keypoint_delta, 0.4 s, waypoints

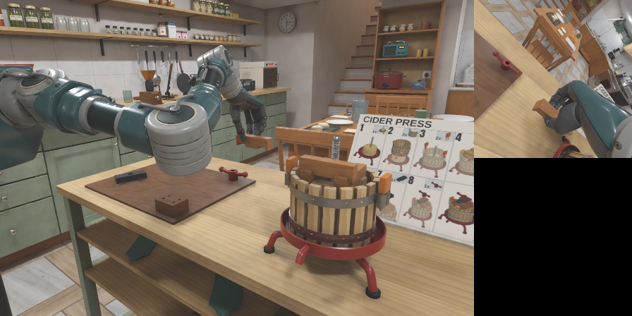R 23 186 865, 13 99 -9, 60 -1 80, 19, tips 15 29 124, 21 63 125, 4 63 125, -13 62 121, -27 59 109. Base. Camera 414, -1 28 96, 100 3 0

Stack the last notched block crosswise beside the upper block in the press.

R598466389511499510494499486t500516496i500490497m500496499r500500500l500500500 B500500500
